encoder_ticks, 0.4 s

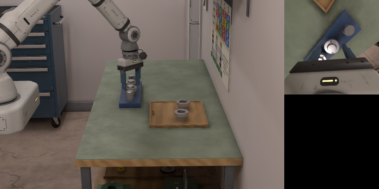R joints -38 47 92 0 41 82, 525 361 68, 0 0 -100, -69 -72 0, 72. Torso joints 589. Base. Camera 623 -1590 703, -2 94 -33, 100 2 -2
1617,2580,3096,2047,2518,2977,72,589,0,0,2048

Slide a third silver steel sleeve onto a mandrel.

1682,2563,3035,2047,2597,2913,72,589,0,0,2048
